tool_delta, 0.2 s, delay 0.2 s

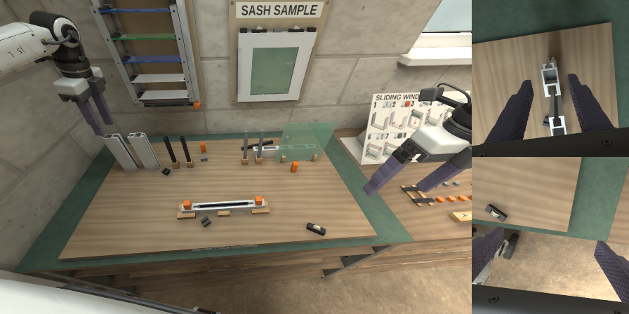R 389 338 226, 0 100 0, 100 0 7, 128. L -438 326 459, -15 99 -1, -7 0 100, 50. Base. Head 10 46. Camera 569, 0 72 70, 100 0 0

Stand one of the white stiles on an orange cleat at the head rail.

R500500500 L495500530500500500500 B500500500 E499500
